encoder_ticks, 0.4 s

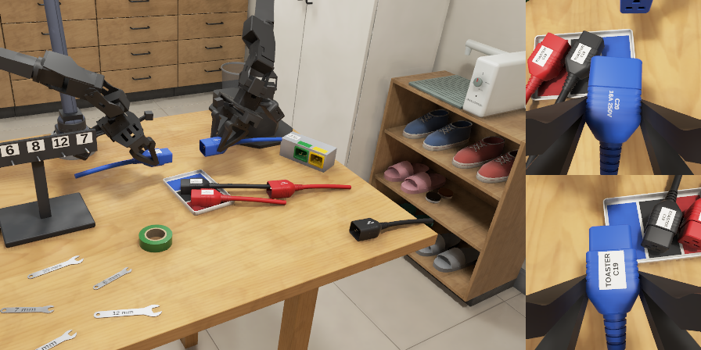R joints 70 34 75 14 43 152, 228 108 72, 0 51 -86, 100 1 1, 35. L joints 31 -18 142 35 44 95, 249 262 87, 3 -48 -88, -100 4 -6, 37. Camera 1174 -227 619, -72 48 -50, 51 86 8
2850,2436,2896,2212,2533,3772,35,2402,1842,3661,2442,2552,3132,37

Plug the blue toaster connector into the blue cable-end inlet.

2850,2440,2888,2204,2539,3780,30,2531,1909,3633,2439,2470,3223,32
